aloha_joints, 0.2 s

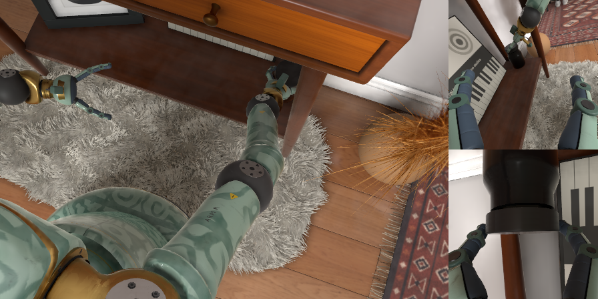R joints 65 19 -89 28 -19 -19 24, 585 -246 116, 78 -16 -61, 20 98 -1, 61, tips 0 -37 97, 0 35 97. L joints 38 53 -61 96 -17 30 120, 380 81 249, 34 -92 -20, -88 -24 -40, 83, tips 0 50 96, 0 -49 97. Torso joints 18. Camera 201 -220 998, 19 6 -98, 33 -94 0
[0.660, 0.931, -1.070, 1.678, -0.299, 0.515, 2.095, 1.00, 0.000, 0.050, 0.096, 0.000, -0.049, 0.097, 1.134, 0.330, -1.549, 0.486, -0.326, -0.335, 0.420, 0.73, 0.000, -0.037, 0.097, 0.000, 0.035, 0.097, 0.018]

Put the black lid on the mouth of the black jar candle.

[0.660, 0.931, -1.070, 1.678, -0.298, 0.515, 2.095, 1.00, 0.000, 0.050, 0.096, 0.000, -0.049, 0.097, 1.134, 0.312, -1.544, 0.447, -0.347, -0.316, 0.439, 0.55, 0.000, -0.017, 0.096, 0.000, 0.006, 0.092, 0.018]
